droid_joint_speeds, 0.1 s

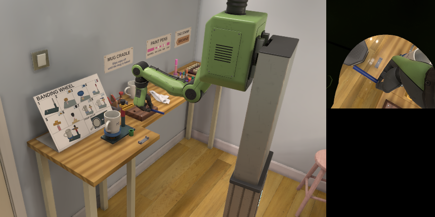R joints 21 -1 83 -109 -78, 460 -192 153, -19 -58 -79, 10 79 -60, 0, tips 15 37 124, 16 55 126, 7 45 63, -10 43 55. Torso joints 893. Base. Camera -200 1010 892, 38 -79 -47, -89 -46 5

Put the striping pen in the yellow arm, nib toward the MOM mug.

[0.19, -0.09, -0.29, -0.07, -0.61, 1.00, -0.014, -0.007, -0.007, 0.000, 0.000, 0.000, 0.000, 0.000, 0.000, 0.000, 0.000, 0.000, 0.000, 0.000, 0.000, 0.00]
